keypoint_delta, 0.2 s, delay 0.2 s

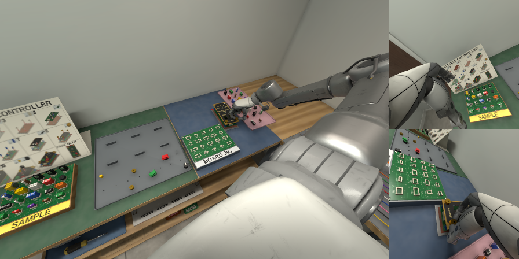R 246 580 597, 0 100 -1, -94 1 33, 5, tips 17 37 122, 19 66 123, 7 49 67, -11 47 60. L -600 221 109, 0 100 0, 63 0 -77, 104, tips 9 10 133, 25 -112 135, 6 -113 135, -11 -113 131. Base. Head -39 48. Camera 639, 0 75 66, 100 0 0

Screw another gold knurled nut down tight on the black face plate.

R500501497481499491515499512t500509497i502491496m500500500r500500500 L499500500501500500501500500 B500500500 E501500
